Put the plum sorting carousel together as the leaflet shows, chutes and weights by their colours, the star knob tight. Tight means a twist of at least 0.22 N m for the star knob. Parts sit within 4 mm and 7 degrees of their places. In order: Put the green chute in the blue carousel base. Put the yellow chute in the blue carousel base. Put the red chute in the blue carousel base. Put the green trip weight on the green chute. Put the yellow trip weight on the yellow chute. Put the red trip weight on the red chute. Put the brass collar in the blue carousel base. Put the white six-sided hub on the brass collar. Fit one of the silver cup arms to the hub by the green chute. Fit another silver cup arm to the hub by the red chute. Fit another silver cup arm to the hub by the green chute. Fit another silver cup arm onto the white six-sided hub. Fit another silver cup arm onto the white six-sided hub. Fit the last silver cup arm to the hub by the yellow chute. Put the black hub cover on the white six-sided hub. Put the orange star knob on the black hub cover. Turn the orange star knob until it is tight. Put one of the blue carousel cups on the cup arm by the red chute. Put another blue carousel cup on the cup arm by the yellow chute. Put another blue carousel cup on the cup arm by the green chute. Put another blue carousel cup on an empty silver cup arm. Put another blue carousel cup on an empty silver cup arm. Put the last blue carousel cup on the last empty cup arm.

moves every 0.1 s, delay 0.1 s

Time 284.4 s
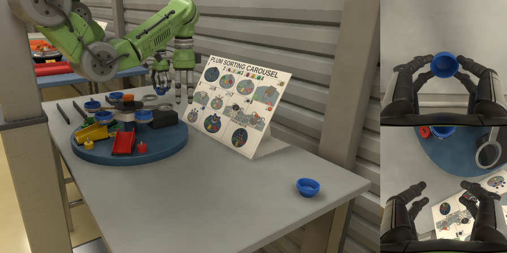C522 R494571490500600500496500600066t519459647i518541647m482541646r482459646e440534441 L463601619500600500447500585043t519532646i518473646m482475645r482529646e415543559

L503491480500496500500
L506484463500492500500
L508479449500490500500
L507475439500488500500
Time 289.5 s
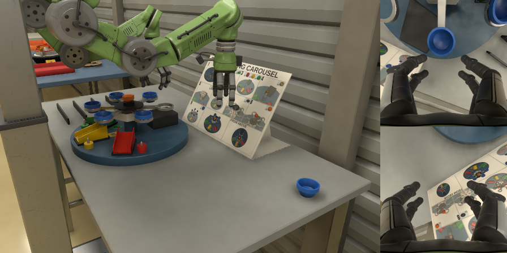C522 R532574490498600500496500600091t519446647i518554647m482554647r482446646e467534456 L464579561500600499412501547066t519541647i518459647m482459646r482541646e399544532

R553504463 L515500549
R549504457 L511500537
R544504452 L506499524
R539508448 L502499510
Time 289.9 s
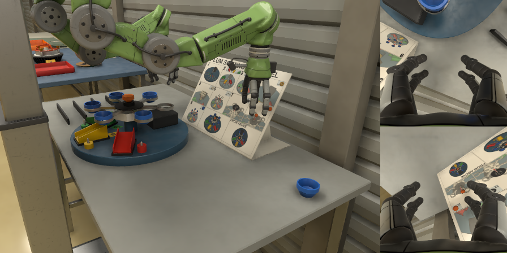C522 R553576474499600500496500600091t519446647i518554647m482554647r482446646e481532454 L469580578500600499412500547066t519541647i518459647m482459646r482541646e408543539

R534514447
R530522447
R527529448 L499500500
R524532448
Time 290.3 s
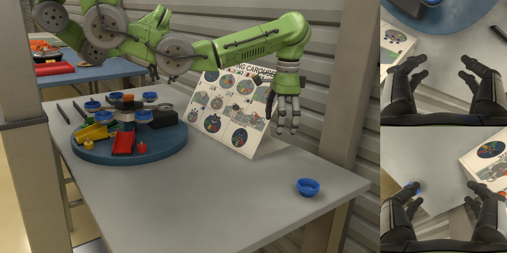C522 R566585453499600501496499600091t519446647i518554647m482554647r482446646e491532448 L470580578500600500412500547066t519541647i518459647m482459646r482541646e408543539

R521531448499501498500
R518529449
R515527453
R510520465
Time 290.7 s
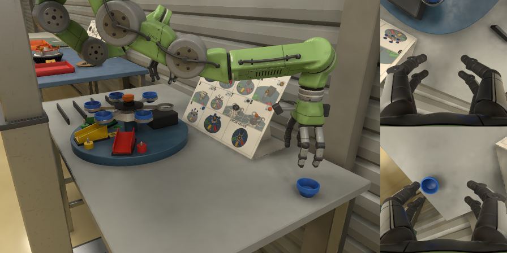C522 R575597432499600500496500600091t519446647i518554647m482554647r482446646e498531439 L470580578500600500412500547066t519541647i518459647m482459646r482541646e408543539

R506513477
R502506489
hold
hold
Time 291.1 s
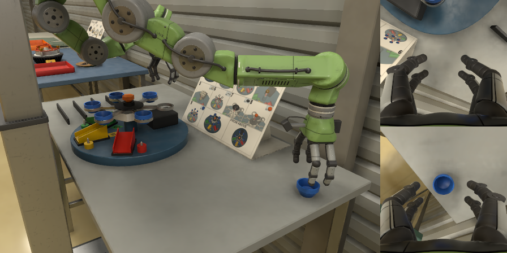C522 R577601426500600500496500600091t519446647i518554647m482554647r482446646e501530437 L470580578500600500412500547066t519541647i518459647m482459646r482541646e408543539

hold
hold
hold
hold
hold
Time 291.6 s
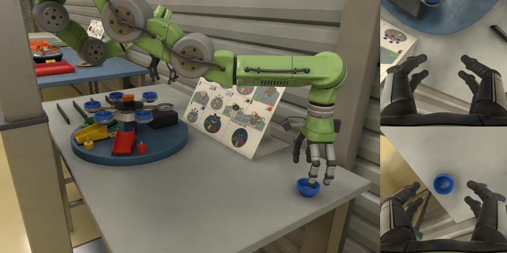C522 R577601426500600500496500600091t519446647i518554647m482554647r482446646e500530437 L470580578500600500412500547066t519541647i518459647m482459646r482541646e408543539

R498498501
hold
hold
hold
R499507500t500504500i500497500m500497500r500503500
